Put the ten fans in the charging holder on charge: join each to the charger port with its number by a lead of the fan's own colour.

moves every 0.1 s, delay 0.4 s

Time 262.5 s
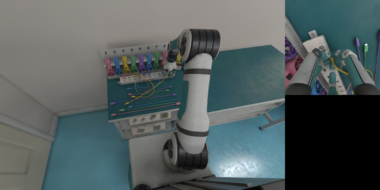C556 R553678419500600500412500453011t500485645i511497643m507510643r492512644l488496643e548558334 E490556

R500499500t500508496i491502496m495493496r506490494l509503495
R500498498
hold
R500498499t500508496i491503495m495493496l509503495
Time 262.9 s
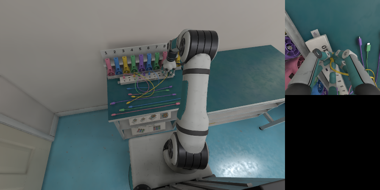C556 R553678421500600500412500453011t500485645i511497643m507510643r492512645l488496643e547560336 E490556

hold
hold
R502485500500499500500
R504474503t500514492i484505490m490487490r511484488l516505489
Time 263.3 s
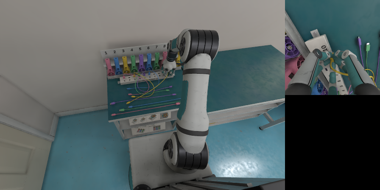C556 R553677421500600500412500453010t500486645i511497643m507509643r492512645l489496644e547559335 E490556

R512478520t500515491i483505488m489485488r512482486l518506488
R518491535t500513493i486504491m492488491r510485489l515505491
R513508529t500514492i484505489m490486489r511483487l517505489
R504518513i485505490m491487490r511484488l516505489
R500513502t500513492i486504491m491488491r510485489l515505490
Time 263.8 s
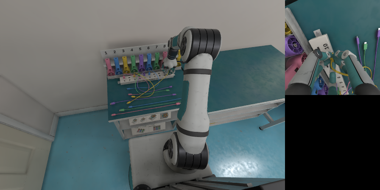C556 R553671421500600500412500452010t500486645i510497643m506509643r492512645l489497644e548557333 E490556

R500503499
hold
hold
hold
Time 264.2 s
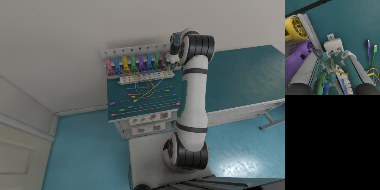C556 R558674432500600499412500452009t500486645i510497643m506509643r493512645l489497644e550567341 E490556

R500501499
R500503498
R501505498
R501507498t500514492i485505490m491487490r511484488l516505490
R501508498t500516490i482506487m489485487r512481485l519506487
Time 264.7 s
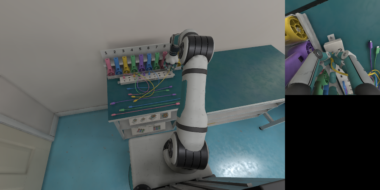C556 R558675433500600500412500452009t500486645i510497643m506509643r493512645l489497644e550567341 E490556

R500507498t500517489i480506485m488483485r514479483l521506485
R501508498t500518488i479506484m487482484r514478482l522507484
R501508498
hold
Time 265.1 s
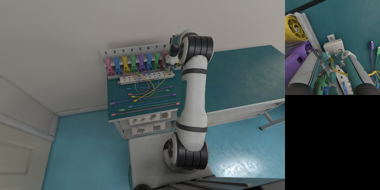C556 R558676433500600500412500452009t500487645i510497643m506509643r493512645l489497644e550567342 E490556

R501507498
R501508498
hold
R501509499
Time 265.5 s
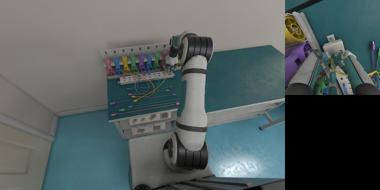C556 R558677433500600500412500452008t500487645i509497643m506509643r493512644l489497643e550568342 E490556

hold
hold
hold
R501510498
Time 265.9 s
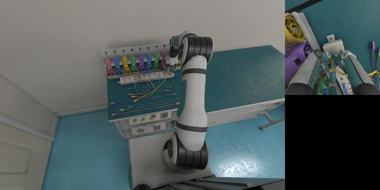C556 R558677433500600501412500452008t500487645i509497643m506509643r493512644l489497643e550568343 E490556

hold
hold
hold
R501505499t500518488i478507483m487481483r515478481l523507483
R501502499i479507484m487481484r514478482
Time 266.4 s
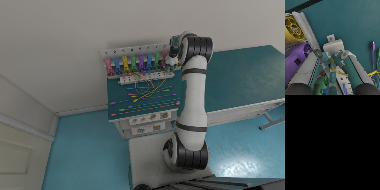C556 R558677433500600501412500452008t500487645i509497643m506509643r493512644l489497643e550568343 E490556

R501501499t500512493i486504490m491487490r510484488l515504490
R501500498t500500498i500499498m500500498r501496497l501500498
Rt500491502i511496503m507509503r494505502l490496503
R501500499t500490502i512496504m508510504r493507503l489496504
R501497499t500491502i511496504m507510504r493507503l488496504
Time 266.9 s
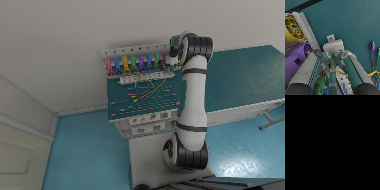C556 R558677433500600500412500452008t500487645i509497643m506509643r493512644l489497643e550568342 E490556

R500492499t500497501i504498502m503504502r497504501l495498502
R500484499t500497500i504499500m502503500r498504500l496499500
R500477499t500495500i506498500m503504500r497504500l495498500
R501469498r497504500
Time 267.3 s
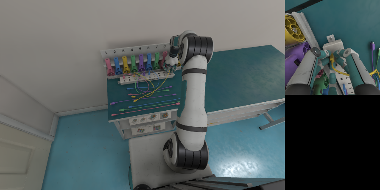C556 R558677432500600500412500452025t500478647i519494646m512516646r488517646l481494646e550568342 E490556

R501462497
R501455496l496499500
R502452494l498500500
R502458492
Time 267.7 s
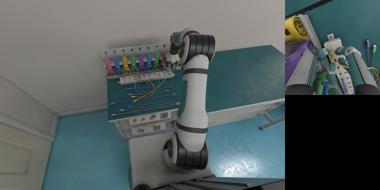C556 R558670432500600500412500452037t500473647i525492647m515521647r484521647l476492646e550565340 E490556

R502469493l501500500
R501483496
hold
hold
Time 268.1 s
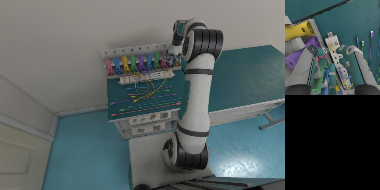C556 R559651430500600501412501452041t500471647i527491647m517523647r483523647l472491647e549558334 E490556

hold
R489499491499506501500
R475500482498513501500
R461499475498520499500
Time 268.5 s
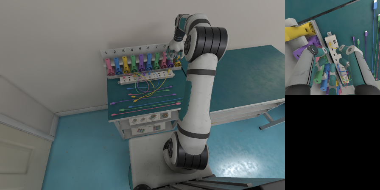C556 R559645429500600500412500452041t500471647i527491647m517523647r483523647l473491647e549555331 E490556

R452500469497525499500
R448500466497526499500
R449500467498526499500
R449500467498525498500
